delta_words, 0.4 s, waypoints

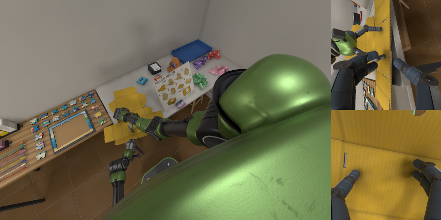R -230 905 359, 13 96 -23, -81 -3 -59, 100, tips 0 -59 146, 12 58 147, -12 58 146. L -237 855 211, 7 46 89, 7 89 -46, 28, tips 0 23 145, 12 -23 147, -12 -23 147. Base. Camera 925, 0 86 50, 100 0 0

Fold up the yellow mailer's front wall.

R right 1 down 1 tipaway 0 close 1t500501500i500500500m500497500 L left 21 down 17 away 8 tipnear 3 ccw 3 tipright 6 close 18t500493498i500506498m500506498
